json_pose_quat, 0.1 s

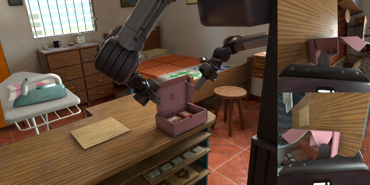R 372 -144 158, 15 67 -72, 14 -74 -66, 0. L 373 111 155, 15 -67 -73, -14 -74 66, 0. Base. Camera -380 659 553, 80 -48 -35, -54 -84 -9
{"right": {"position": [0.372, -0.144, 0.158], "rotation": [0.360, -0.927, -0.037, -0.097], "gripper": 0.000}, "left": {"position": [0.373, 0.111, 0.155], "rotation": [0.357, 0.929, -0.039, 0.093], "gripper": 0.000}, "base": [0.000, 0.000, 0.000]}

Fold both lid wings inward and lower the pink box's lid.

{"right": {"position": [0.372, -0.136, 0.158]}, "left": {"position": [0.374, 0.103, 0.155], "rotation": [0.357, 0.928, -0.039, 0.094]}}
